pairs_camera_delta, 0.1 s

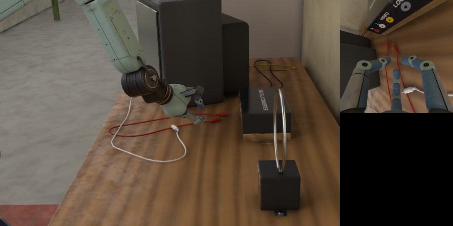R 78 0 1453, 61 32 72, -40 91 -7, 28, tips 0 -22 146, 19 11 147, -19 11 146. Base. Camera 569, -6 -93 -35

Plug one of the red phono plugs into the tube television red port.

position x=+9 y=+5 z=-2 rotation rx=-0.1 ry=+2.4 rz=-1.7 grip=-1 thumb thumb_x=+0 thumb_y=+0 thumb_z=+0 index index_x=+0 index_y=+0 index_z=+0 middle middle_x=+0 middle_y=+0 middle_z=+0 | base forward=+0 left=+0 turn_left=+0.0
